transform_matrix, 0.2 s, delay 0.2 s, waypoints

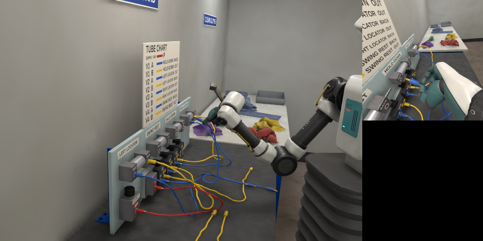R 480 -412 1132, 64 -31 -71, -43 -90 0, 0, tips 17 37 107, 19 53 109, 7 45 63, -10 44 55, -22 43 50. Base. Camera 678 932 1510, -7 -96 -26, -100 6 3
matrix: 0.638 -0.431 0.637 0.480 -0.301 -0.902 -0.308 -0.412 0.708 0.005 -0.706 1.132; gripper: 0.000; thumb: 0.017 0.037 0.107; index: 0.019 0.053 0.109; middle: 0.007 0.045 0.063; ring: -0.010 0.044 0.055; little: -0.022 0.043 0.050
base: 0.000 0.000 0.000

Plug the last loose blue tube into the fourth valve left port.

matrix: 0.638 -0.437 0.634 0.480 -0.308 -0.899 -0.310 -0.414 0.705 0.003 -0.709 1.131; gripper: 0.001; thumb: 0.019 0.051 0.099; index: 0.022 0.040 0.100; little: -0.021 0.042 0.051
base: 0.000 0.000 0.001
